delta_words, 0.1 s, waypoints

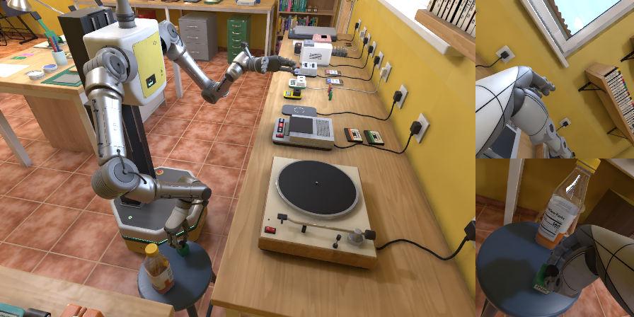R -220 945 634, 10 98 -16, -61 -7 -79, 18, tips 16 32 134, 25 67 135, 7 67 135, -11 47 60. L 162 382 1051, 15 -9 -98, -98 10 -16, 104, tips 9 10 133, 25 -112 135, 7 -113 135, -11 -113 131. Camera 1463, 0 63 78, 100 -1 0

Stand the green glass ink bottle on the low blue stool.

R right 1 down 5 away 1 tipaway 0 close 14t498515495i499494498m500490496r500500500 L right 0 tipaway 0
